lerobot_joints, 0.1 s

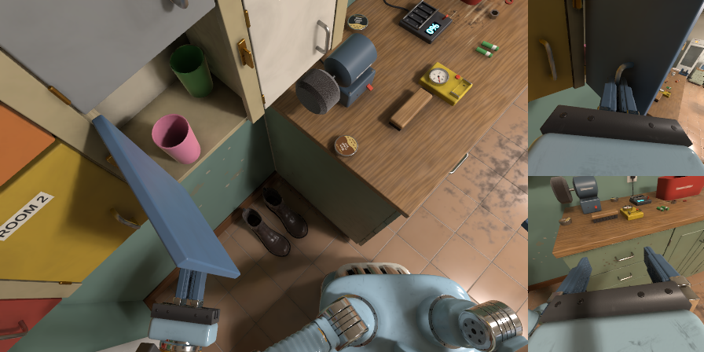R joints -14 -50 -11 128 17 39 128, 321 -259 947, 85 46 -26, 50 -86 9, 94. L joints -55 -37 2 51 129 -84 -9, 198 486 1235, 99 -11 1, -11 -99 -1, 8. Torso joints 254. Camera 146 316 1781, 33 10 -94, 0 -99 -11
{"right_j1.pos": -14.4, "right_j2.pos": -49.9, "right_j3.pos": -11.3, "right_j4.pos": 127.7, "right_j5.pos": 16.6, "right_j6.pos": 38.9, "right_j7.pos": 128.1, "right_grip.pos": 100, "left_j1.pos": -55.1, "left_j2.pos": -36.5, "left_j3.pos": 2.1, "left_j4.pos": 50.8, "left_j5.pos": 128.8, "left_j6.pos": -83.8, "left_j7.pos": -8.7, "left_grip.pos": 8, "t1.pos": 253.9}

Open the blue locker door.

{"right_j1.pos": -14.4, "right_j2.pos": -49.9, "right_j3.pos": -11.3, "right_j4.pos": 127.7, "right_j5.pos": 16.6, "right_j6.pos": 38.8, "right_j7.pos": 128.1, "right_grip.pos": 100, "left_j1.pos": -55.2, "left_j2.pos": -36.2, "left_j3.pos": 1.9, "left_j4.pos": 50.5, "left_j5.pos": 128.9, "left_j6.pos": -84.0, "left_j7.pos": -8.2, "left_grip.pos": 25, "t1.pos": 253.9}
